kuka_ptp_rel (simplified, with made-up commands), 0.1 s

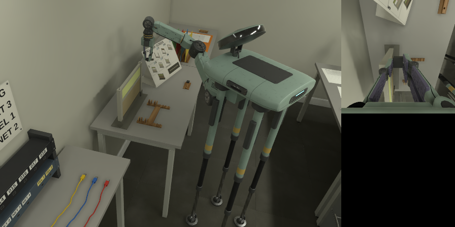R joints 28 117 -80 64 -69 110 98, 793 81 310, -1 0 -100, -83 -56 0, 23. Torso joints 618. Base. Camera -634 1243 1188, 57 -57 -59, -67 -74 8

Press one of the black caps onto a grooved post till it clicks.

PTP_REL {A1 -3.30, A2 0.25, A3 -1.00, A4 -3.44, A5 -0.56, A6 0.52, A7 -0.39}
GRIP(12.6)
